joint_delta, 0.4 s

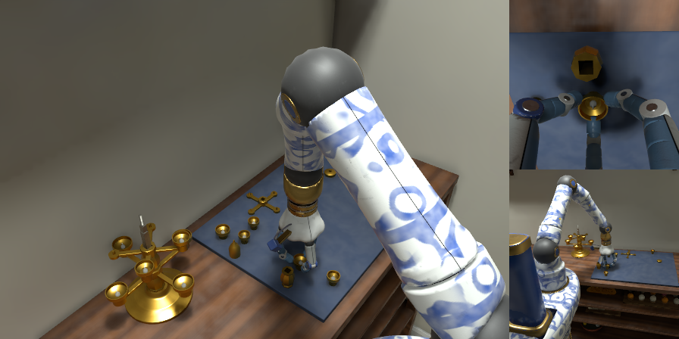R joints 3 43 -28 114 37 32 -27, 437 -190 38, 0 -1 -100, 86 -51 1, 29, tips 0 -24 146, 19 11 146, -20 11 146. Torso joints 585. Base. Camera 53 394 802, 52 -61 -60, -77 -64 -3

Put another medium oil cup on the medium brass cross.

R458452470484441558513485t500509497i487492494m513493494 B500500500
